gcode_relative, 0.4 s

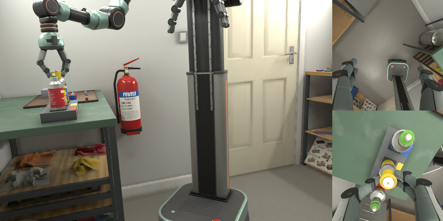R 577 -349 1023, 0 0 -100, -94 33 0, 29, tips 0 -23 146, 12 22 147, -12 23 147. L 596 233 1135, 0 0 -100, 0 -100 0, 126, tips 0 75 145, 12 -74 147, -12 -74 147. Base. Camera 1282 506 1058, -86 -48 -20, -47 88 -6

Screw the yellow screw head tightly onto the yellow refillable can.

T1 G91 G1 X0.0 Y0.0 Z0.0 A0.0 B0.1 C-10.5 S10.5
T1 M100 (thumb) 0.0 25.3 -12.9
T1 M100 (index) 0.0 -21.1 -8.6
T1 M100 (middle) 0.0 -20.8 -8.4
